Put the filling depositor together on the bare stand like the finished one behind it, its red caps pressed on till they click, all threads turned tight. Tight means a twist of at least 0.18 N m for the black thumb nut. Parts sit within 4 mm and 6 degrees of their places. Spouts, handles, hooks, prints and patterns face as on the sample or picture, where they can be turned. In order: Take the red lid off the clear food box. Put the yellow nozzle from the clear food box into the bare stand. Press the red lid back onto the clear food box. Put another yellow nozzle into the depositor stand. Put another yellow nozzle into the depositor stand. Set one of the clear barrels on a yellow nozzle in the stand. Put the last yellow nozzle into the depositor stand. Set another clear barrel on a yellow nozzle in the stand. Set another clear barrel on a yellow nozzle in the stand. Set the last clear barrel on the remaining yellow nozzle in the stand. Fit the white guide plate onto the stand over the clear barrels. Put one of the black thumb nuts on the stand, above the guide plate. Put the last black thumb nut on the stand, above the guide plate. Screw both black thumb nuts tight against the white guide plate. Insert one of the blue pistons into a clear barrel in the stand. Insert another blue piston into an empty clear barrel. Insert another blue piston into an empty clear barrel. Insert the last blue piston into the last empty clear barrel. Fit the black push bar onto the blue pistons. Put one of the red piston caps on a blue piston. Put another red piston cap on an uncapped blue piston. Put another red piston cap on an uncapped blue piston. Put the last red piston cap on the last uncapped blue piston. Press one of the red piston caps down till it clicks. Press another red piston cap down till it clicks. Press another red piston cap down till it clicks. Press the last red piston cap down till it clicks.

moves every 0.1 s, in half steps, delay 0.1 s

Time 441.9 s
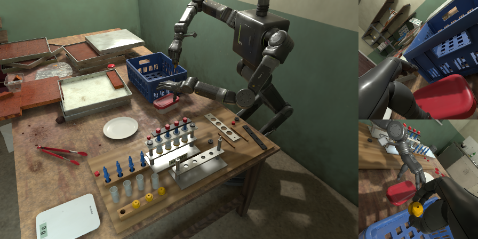C538 R497660601495598483470483406027t515527624i524568626m506569625r490542558l478541553e536590699 L483693556464590526573544447096t515514622i521396625m504392624r487391621l472396602e588663498

Rt501507499i499495499m500496499l500501499
Rt501506499i499496499m500497499l500500499
Lt503499501i500499499
Rr499500500l501500501 Lt525486503i501484493m500494499r500498499
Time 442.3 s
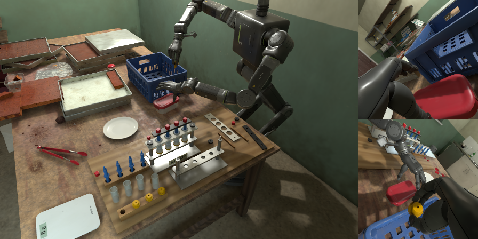C538 R497660601495598483470483406027t515526624i524568625m506568625r490543556l478542551e536590699 L483692556463589526572545448096t515514622i521396625m504392624r487391621l472396602e588663498

Lt553453494i503476488m500481496r499489496l498497498
Lt556424475i505464475m500470489r498484493l494489492
Lt527410457i505473478m501470485r496473483l490484487
Lt489425458i503482482m501478486r496475482l490484485
